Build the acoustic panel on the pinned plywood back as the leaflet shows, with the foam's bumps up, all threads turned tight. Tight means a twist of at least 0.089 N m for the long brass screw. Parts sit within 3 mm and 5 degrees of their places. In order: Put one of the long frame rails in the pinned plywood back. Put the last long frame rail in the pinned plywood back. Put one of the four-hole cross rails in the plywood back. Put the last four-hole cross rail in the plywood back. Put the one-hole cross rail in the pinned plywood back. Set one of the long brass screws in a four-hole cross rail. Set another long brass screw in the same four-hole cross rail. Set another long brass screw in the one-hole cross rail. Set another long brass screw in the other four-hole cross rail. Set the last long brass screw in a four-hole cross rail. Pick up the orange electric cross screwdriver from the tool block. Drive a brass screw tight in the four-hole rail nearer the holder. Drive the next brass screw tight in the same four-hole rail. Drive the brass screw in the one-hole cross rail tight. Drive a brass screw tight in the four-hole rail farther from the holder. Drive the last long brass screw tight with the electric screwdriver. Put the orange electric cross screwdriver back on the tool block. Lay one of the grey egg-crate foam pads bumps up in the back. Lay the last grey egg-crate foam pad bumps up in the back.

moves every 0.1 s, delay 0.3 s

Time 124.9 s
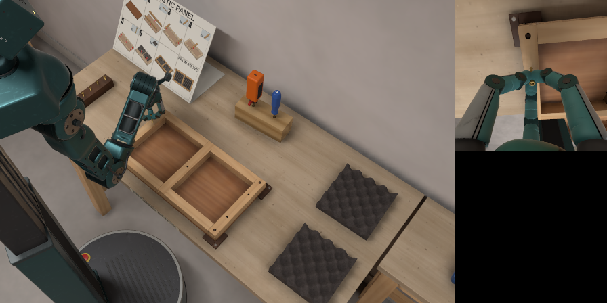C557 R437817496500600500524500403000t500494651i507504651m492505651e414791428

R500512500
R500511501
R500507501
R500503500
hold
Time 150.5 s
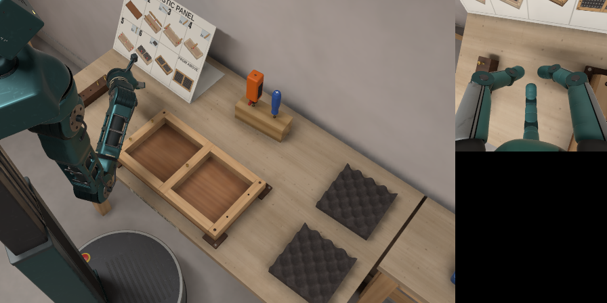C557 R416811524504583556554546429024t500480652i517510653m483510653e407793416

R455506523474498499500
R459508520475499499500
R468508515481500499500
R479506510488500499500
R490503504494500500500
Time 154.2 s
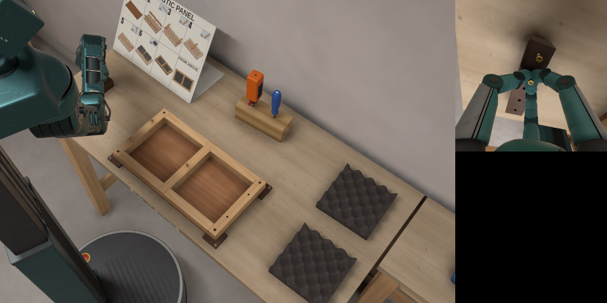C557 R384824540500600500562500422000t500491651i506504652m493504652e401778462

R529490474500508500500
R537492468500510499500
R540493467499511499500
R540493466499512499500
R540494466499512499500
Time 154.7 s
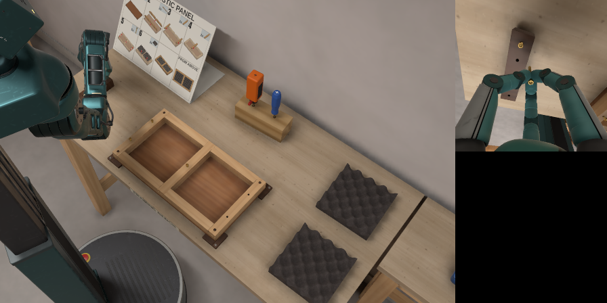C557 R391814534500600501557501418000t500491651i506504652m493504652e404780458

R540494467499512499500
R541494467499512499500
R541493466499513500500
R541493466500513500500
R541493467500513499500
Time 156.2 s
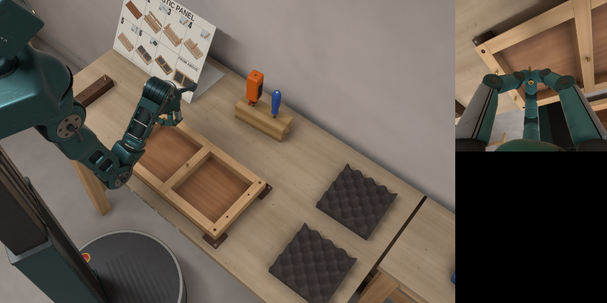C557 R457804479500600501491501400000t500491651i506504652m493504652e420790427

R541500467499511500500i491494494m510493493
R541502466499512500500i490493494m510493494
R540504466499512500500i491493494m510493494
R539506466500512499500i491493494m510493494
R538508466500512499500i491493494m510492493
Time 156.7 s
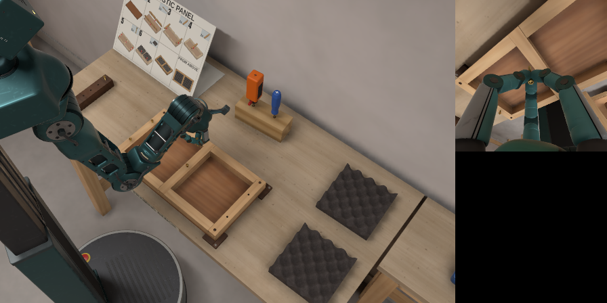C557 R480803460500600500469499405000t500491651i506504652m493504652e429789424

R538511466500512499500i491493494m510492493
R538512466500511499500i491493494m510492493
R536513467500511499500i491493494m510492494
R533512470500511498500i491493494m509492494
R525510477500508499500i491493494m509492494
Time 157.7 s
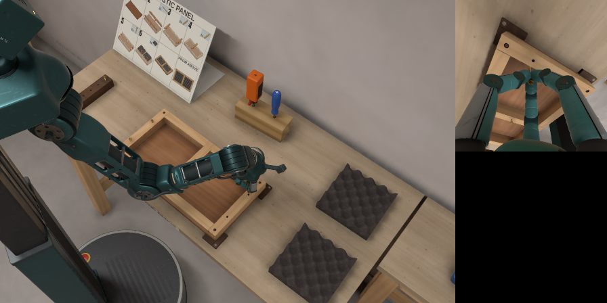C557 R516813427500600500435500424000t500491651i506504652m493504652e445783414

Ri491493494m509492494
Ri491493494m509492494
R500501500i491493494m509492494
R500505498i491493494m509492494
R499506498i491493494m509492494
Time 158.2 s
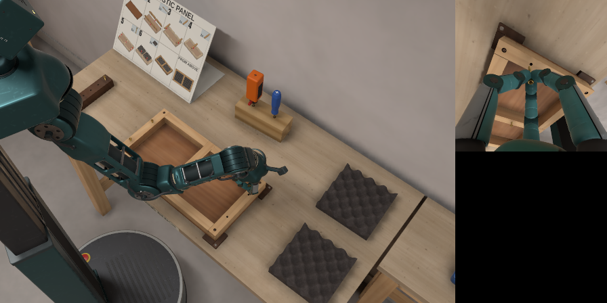C557 R517813426500600500434500425000t500491651i506504652m493504652e445783413

R500504499i491493494m509492494
R500503500i491493494m509492494
R500502500i491493494m509492494
R500503500i491493494m509492494
R500503500i491493494m509492494
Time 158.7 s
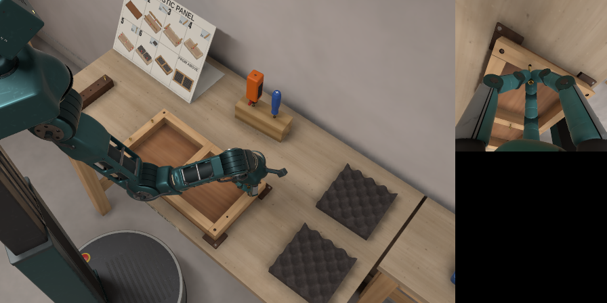C557 R517815426500600500434500425000t500491651i506504652m493504652e444784413

R500502500i491493494m509492494
Ri491493494m509492494
Ri491493494m509492494
Ri491493494m509492494
Ri491493494m509492494
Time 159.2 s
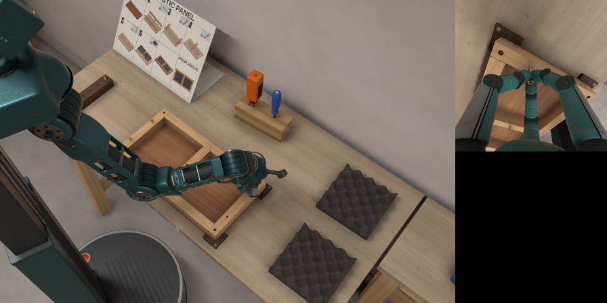C557 R517817426500600500434500425000t500491651i506504652m493504652e444784413

R500503500i491493494m509492494
R500508500i491493494m509492494
R500512501i491493494m509491494
R500513501i491493494m509491494
R500509501i491493494m509491493
R500504501i492493494m509491493
Ri492493494m509491493
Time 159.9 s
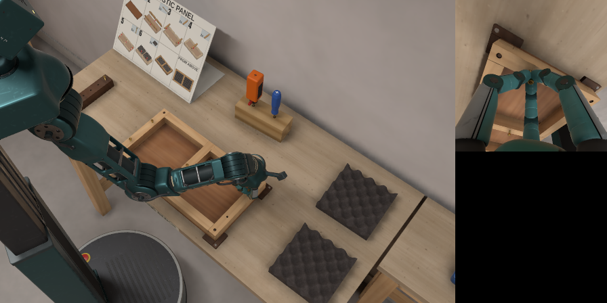C557 R517821426500600500434500425000t500491651i506504652m493504652e443784413

Ri492493494m509492494
Ri492493494m509492494
Rt500504498i496496497m505496497
Rt500499500i500500501m501500500
Ri501500500m499500500
Rt500498500i501501500m499501500
Ri502501499m498501499
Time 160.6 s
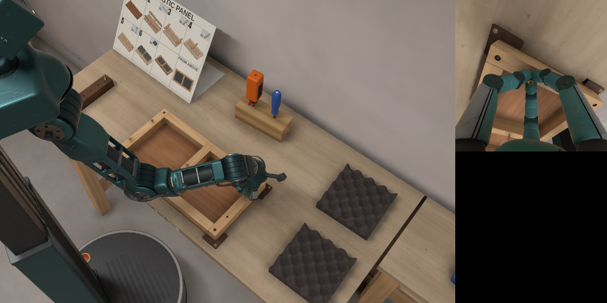C557 R517822426500600500434500425000t500491651i506504652m493504652e442785413

Rt500497499i502501499m498501499
Rt500491500i509505500m492505500
Rm492505501
Rt500494501
hold
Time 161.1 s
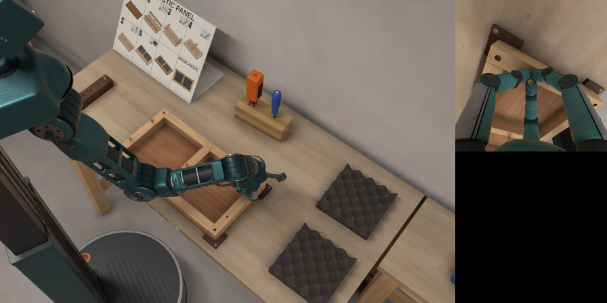C557 R517822426500600500434500425006t500488651i509505652m491505652e442785413

Ri502501500
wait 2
R500491500
R498482503501499498500
R490480516504495492500
R480485531507490485500
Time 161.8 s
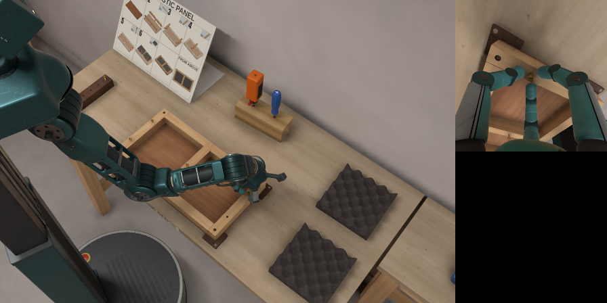C557 R517822426500600500434500425024t500480652i518510652m483510653e442785413

R474490541509488479500
R471494545510487477500
R470497546509486478500
R470498545508486480500
R469499543507487484500
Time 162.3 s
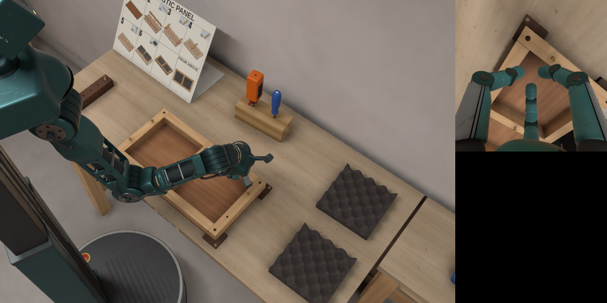C557 R511814438520597510446520418024t500480652i518510652m483510653e430789415

R468499542506487487500
R466499542506487490500
R465499541505487493500
R465499540504486496500
R465499539504486498500
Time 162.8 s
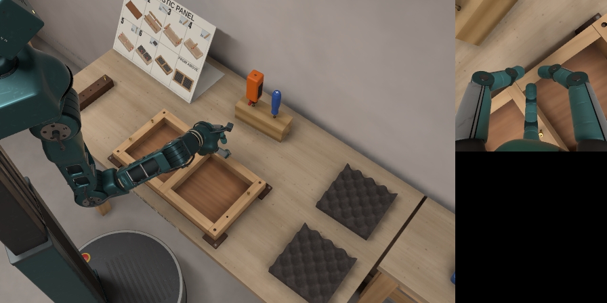C557 R495812463547583531479544413024t500480652i518510652m483510653e404793413

R464500539504486499500
R462500538503487500500
R461500537502487501500
R461500537501487501500
R462500537500488502500
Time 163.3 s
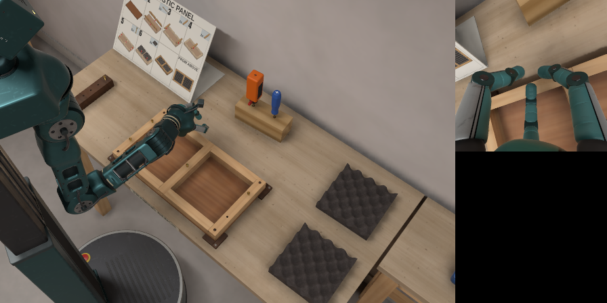C557 R475811485543576548505551414024t500480652i518510652m483510653e397792408

R461501536499488503500
R460501536499488504500
R460501535498488505500
R460501535497489505500
R459501534496489504500
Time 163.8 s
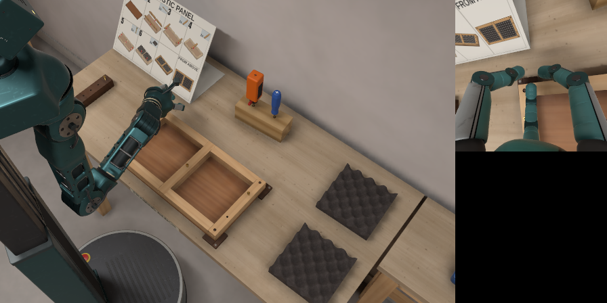C557 R456811504531576556521552417024t500480652i518510652m483510653e402792408

R458501533494488504500
R457501532492488503500
R456501531489489502500
R454502529484489501500
R453504527480489499500
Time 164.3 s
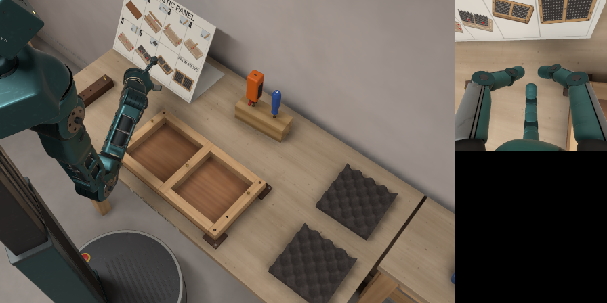C557 R433812523513582556535549420024t500480652i518510652m483510653e408792420

R452505526477489499500
R454506524477489500500
R458507522478490500500
R467507517483492500500
R477504511489494501500
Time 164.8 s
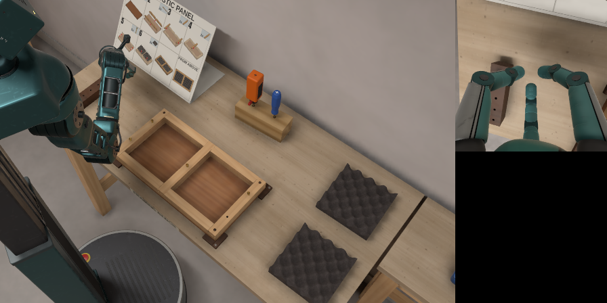C557 R405815540503596527553522418024t500480652i518510652m483510653e409786448

R489502504
R498500501499500501500
hold
hold
R500507500
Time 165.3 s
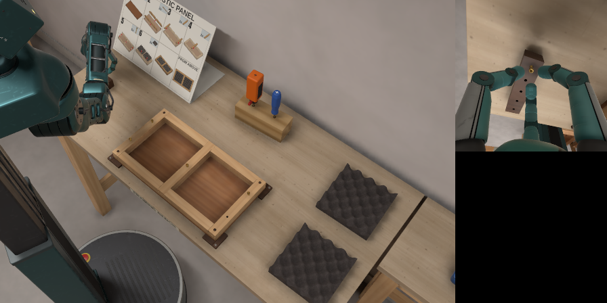C557 R389818547500600500563500422024t500480652i518510652m483510653e403773468

R500514500
R500517499
R500515499
R500509499
hold
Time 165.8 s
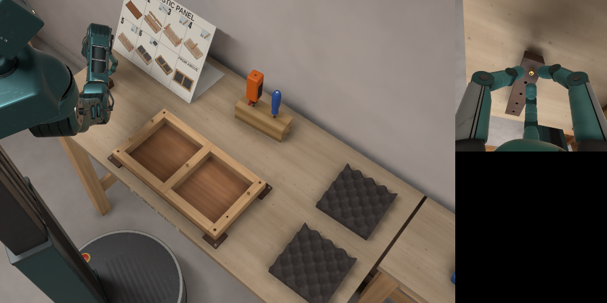C557 R389821547500600500563500422024t500480652i518510652m483510653e404773468

hold
hold
Rt500505500i496498500m505497500
hold
Rt500505500i496498500m505497500
Rt500505500i496498500m505497500
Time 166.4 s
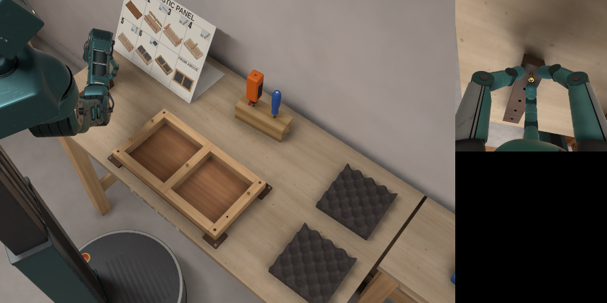C557 R389825547500600500563500422024t500480652i518510652m483510653e404774467

Rt500505500i496498500m505497500
Rt500505500i496498500m505497500
Rt500505500i496498500m505497499
Rt500501500i499500500m502499499
Rt500503498i495497497m505497497
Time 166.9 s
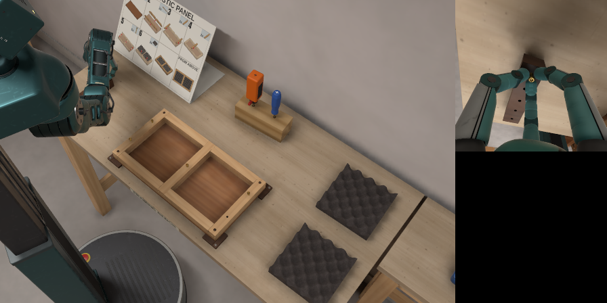C557 R389825547500600500563500422008t500488652i512507652m490505653e404774467

Rt500507496i490494494m510494494
Rt500509495i488493493m512493493
Rt500507497i491495495m509495495
Rt500505498i493496496m507496496
Rt500504498
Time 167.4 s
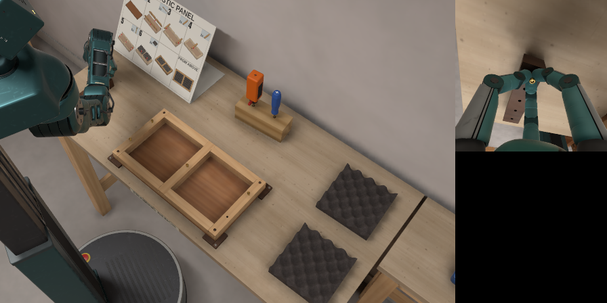C557 R389825547500600500563500422000t500492651i509505652m495503652e404774467

hold
hold
R501491500
R501483500
R502478498
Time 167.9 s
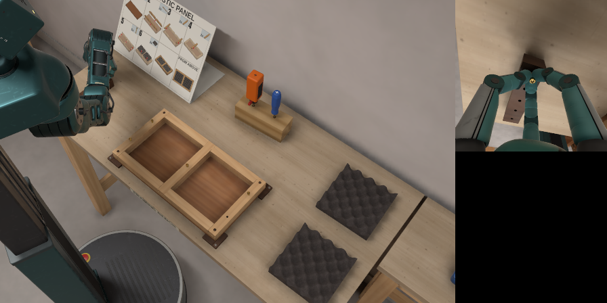C557 R389825547500600500563500422000t500492652i509505652m495503652e404774467

R504477494500501500500
R513482481500505500500
R523489467500510500500
R529492459500512501500
R531493456499512501500t500506497i491495495m508495495
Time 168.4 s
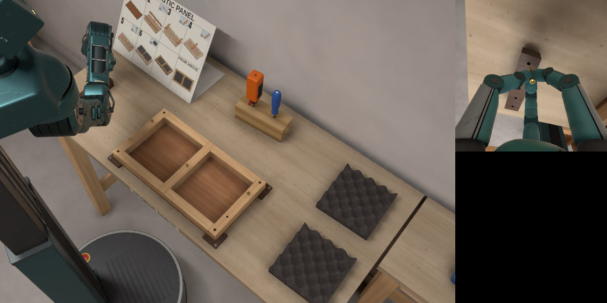C557 R391815545500600501562501421000t500492652i509505652m495503652e404774467

R532495456499512500500t500507497i490494495m509495495
R531495457499513500500i490494494m510494494
R531495457499513500500i489493494
R532495457499512500500i489493494
R533495457499512499500t500507496i489493494
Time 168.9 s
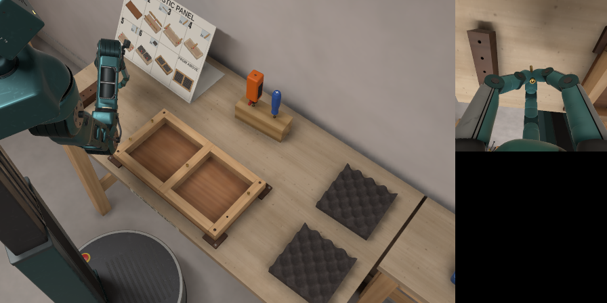C557 R407811522499600502543502410000t500493652i509505652m495503652e409785450

R534495457499512499500
R534495458499512499500
R534496459499512499500
R535496459499511499500
R535496459499511499500
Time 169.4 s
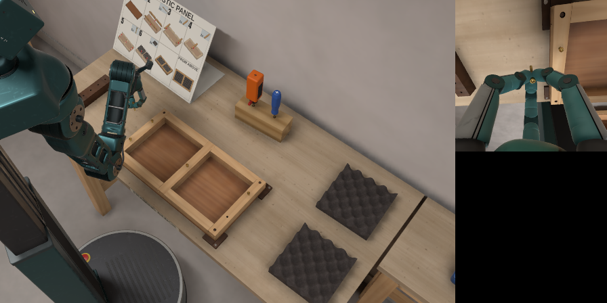C557 R425808499499600502521503402000t500493651i509505652m495503652e412790432

R535497459499512499500
R536498459499512499500
R537499460499512500500
R537500460499512500500
R537500460499511499500
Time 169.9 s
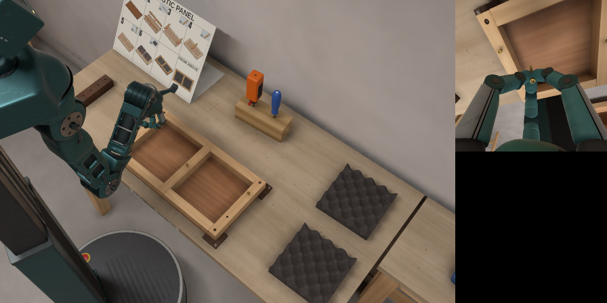C557 R443805477501600502499503400000t500493651i509505652m495503652e411792421

R537500460499511499500
R537501460499512500500
R537501460499512500500
R536501459499512500500i489493493m510496495
R536502459498512500500
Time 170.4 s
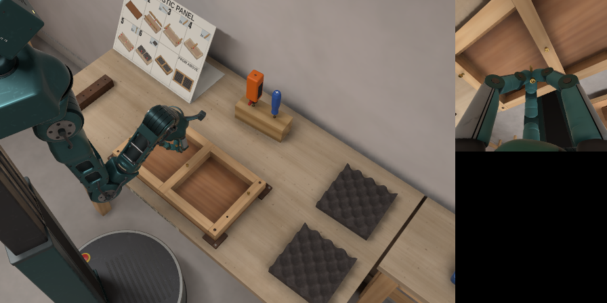C557 R463805455501600502477502403000t500493651i509505652m495503652e413792417

R534503458498512500500
R533504457499512500500m510496494
R533507457499513500500m510496494
R533510458499512500500m510496494
R531512460499511499500m510496494
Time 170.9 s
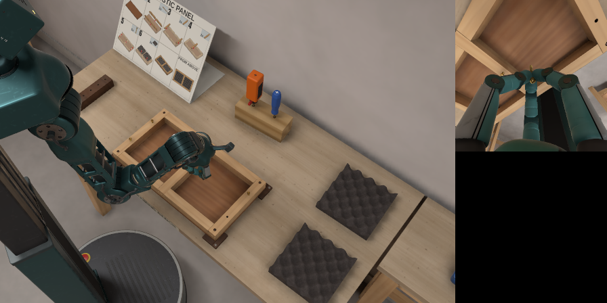C557 R482806432500600501455501411000t500493651i509505652m495503652e422791415

R529513463499511499500m510496494
R522511472499509500500i489493493m510496494
R515508481499506500500i489493493m510496494
R508504490t501506497i489493493m510496494
Rt501504498i493495495m506498496
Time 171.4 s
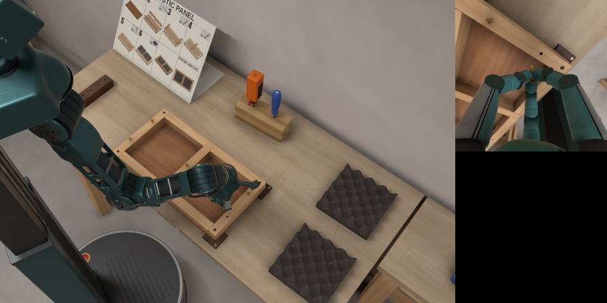C557 R498812411500600500437500422000t500493651i509505652m495503652e431789409

R500500500500500499500i493495495m506498496
Rt501504498i492494495m506498497
R500501500t501504498i492494496m507498497
R499504501t501504498i492494496m507498497
R497507501t501504498i492494495m507498496
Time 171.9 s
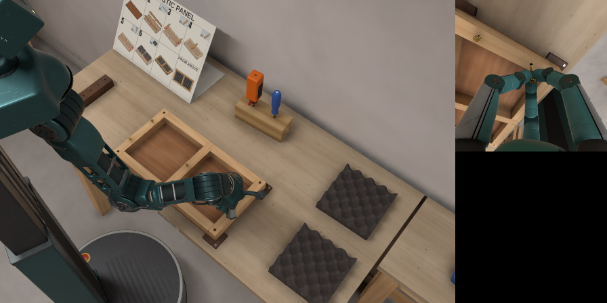C557 R501813407500600500434500424000t500493652i509505652m495503652e433788407

R498506501t501504498i492494495m507498496
R499503500t501504498i492494495m507498496
R500502500t501504498i492494495m507498497
R500502500i492494495m507498497
R500503500i492494495m507498497
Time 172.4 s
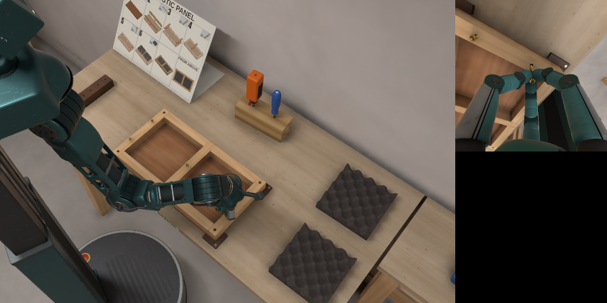C557 R500816408500600500434500424000t500492652i509505652m495503652e431789408

R500503500t501505498i492494495m507498496
Rt501505498i492494495m508497496
Ri491494495m508497496
Rt501505497i491494495m508497496
Rt501505497i491494495m508497496
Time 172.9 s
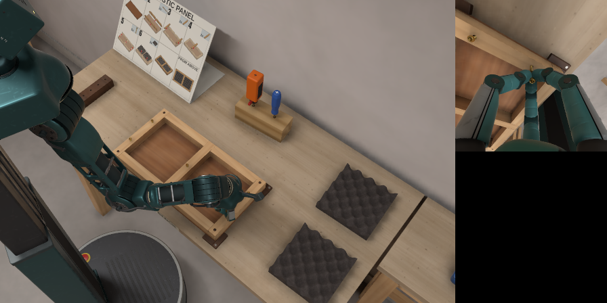C557 R500817408500600500434500424000t500492652i509505652m495503652e431789408

R500501500t501505497i491494494m508497495
R500505500i491493495m508497496
R500510501t501505498i491493495m508497496
R500512501t501505498i491494495m507498496
R501512501t501505498i491493495m508497496
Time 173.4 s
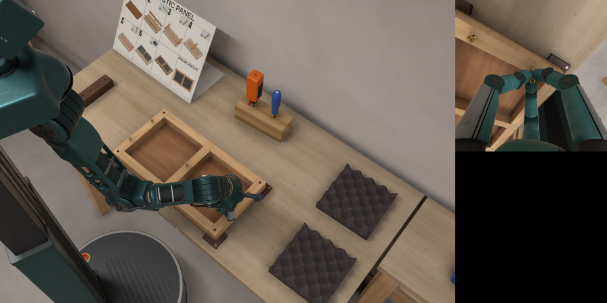C557 R500817408501600500434500424000t500492652i509505652m495503652e431789408

Rt501505497i491493494m508497496
R500502500t501505497i491493494m508497496
Rt501505497i491493494m508497496
Rt501505497i491493494m508497495
Rt501504498i493495496m506498497
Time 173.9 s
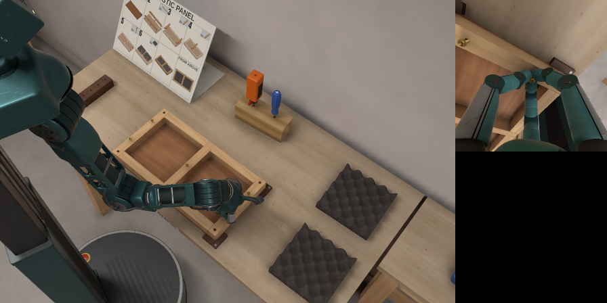C557 R500822408500600500434500424000t500492652i509505652m495503652e429789408

Rt500501500i498498499m502499499
Rt500499500i501500500m499500500
Rt500499500i501501500m499501500
Rt500498500i501501500m498501500
Rt500498500i502501500m498501500
Rt500494500i505503500m494504500
Rt500491500i508504500m490506500
Rt500492500i506503500
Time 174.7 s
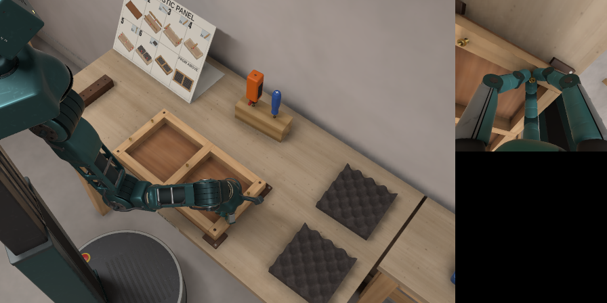C557 R500822408500600500434500424004t500490652i511506653m493504652e429789408

hold
hold
hold
hold
hold
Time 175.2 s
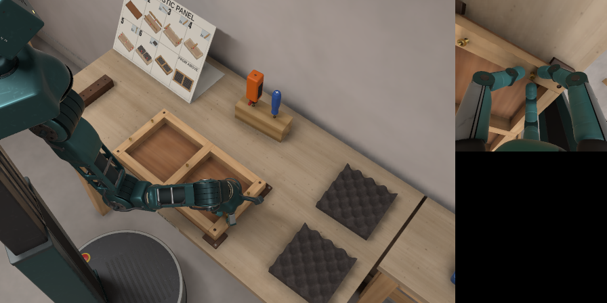C557 R500822408500600500434500424023t500480652i517510653m483510652e429789408

R500491501t500494500i505503500m495503500
R501481503500499499500t500489500i510506500m490506500
R506475516502495491500t500484500i514508500m486508500
R510473532505492483500t500484500i514508500m485509500
R512474542505490478500i510506500
R514476545505489475500
R516478546505491477500m498501500
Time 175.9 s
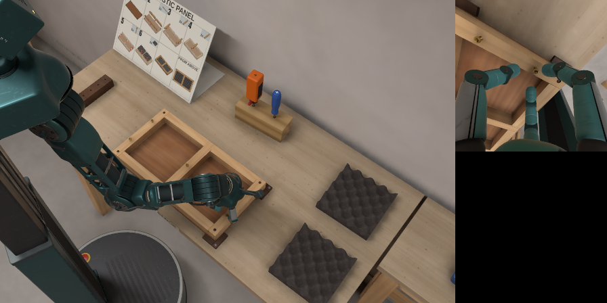C557 R502815411506600501437505422043t500470652i526515653m475515652e429789409

R518479546505495479500
R519480546506498482500
R519480546507500485500
R520481546507501488500
R520480546507502492500
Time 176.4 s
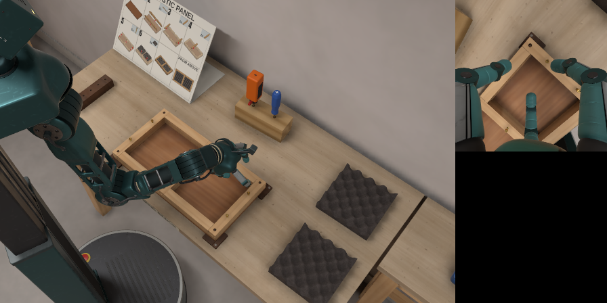C557 R511802435545588513458534416066t500459652i536521653m464521652e421791413

R521479547506503496500
R521478546504503500500
R520476546501502505500
R519475547499501509500
R518474547496501513500
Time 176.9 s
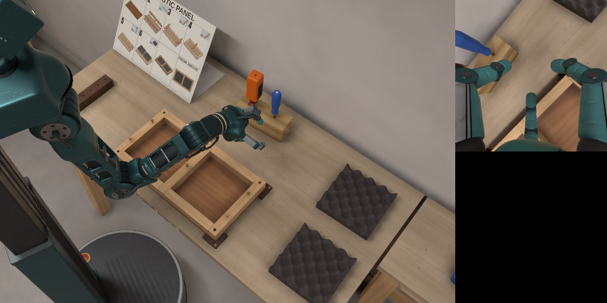C557 R522790461561577521464550421066t500459652i536521653m464521652e427790420

R516474547494501517500
R509475548493500520500
R500479547492500523500
R488491542492500523500
R480503535492500522500
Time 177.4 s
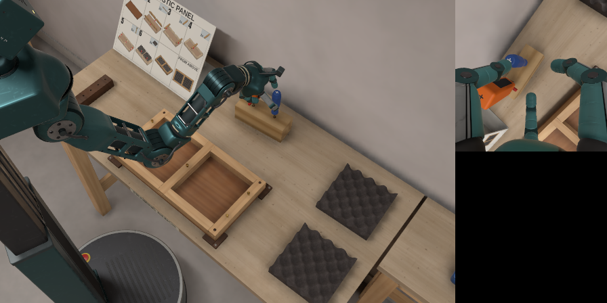C557 R532777487545588516452538421066t500459652i536521653m464521652e453774439

R481510525494501518500
R487510516496501512500
R493507507
R498502502500500501500
hold
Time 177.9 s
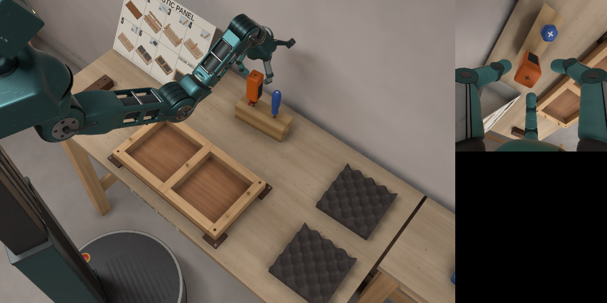C557 R525775507506600502443504418066t500459652i536521653m464521652e466750457

hold
R500509499
R500520499
R500533499
R500543499
